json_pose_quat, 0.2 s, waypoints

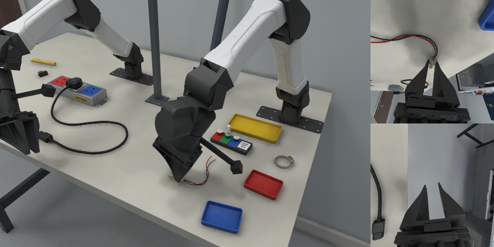R 606 -179 91, 41 49 -77, 80 21 56, 28. L 456 129 18, 10 -43 -90, 100 5 9, 16. Camera 905 382 550, -71 -38 -59, -48 88 0
{"right": {"position": [0.606, -0.179, 0.091], "rotation": [0.034, 0.529, 0.778, 0.338], "gripper": 0.028}, "left": {"position": [0.456, 0.129, 0.018], "rotation": [0.191, 0.678, 0.699, -0.124], "gripper": 0.016}}

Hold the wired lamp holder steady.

{"right": {"position": [0.605, -0.176, 0.091], "rotation": [0.033, 0.528, 0.779, 0.337]}, "left": {"position": [0.456, 0.129, 0.019], "rotation": [0.191, 0.677, 0.700, -0.125], "gripper": 0.013}}
